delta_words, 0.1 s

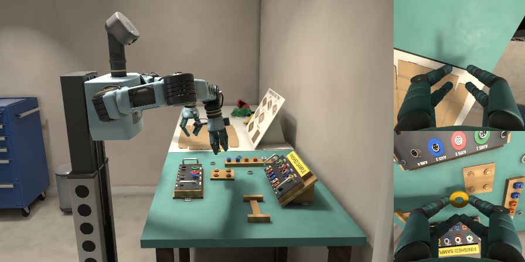R 85 418 1271, 18 98 -4, 23 0 97, 27, tips 18 -22 130, 19 22 131, -19 7 126, -19 -6 126. L -41 450 1646, 0 100 0, -96 0 -28, 24, tips 19 20 131, 19 -20 131, -19 -20 131, -19 19 131. Base. Camera 561, -1 26 97, 100 3 0

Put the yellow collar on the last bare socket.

R left 25 up 17 near 9 ccw 27 tipleft 1 close 14t500513496i500479492m500495498r500504498 L right 0 open 1i500500500m500500500r500500500 B500500500
